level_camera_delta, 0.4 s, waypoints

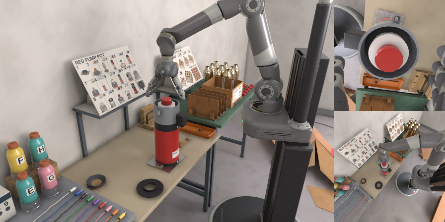R -7 520 1311, -3 100 2, -91 -3 41, 152, tips 0 -92 176, 30 89 178, 0 89 178, -30 90 178. Base. Camera 930, 0 42 91, 100 1 0

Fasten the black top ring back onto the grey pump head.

R487505461t500503500i500497500m500497500r500497501 B500500500
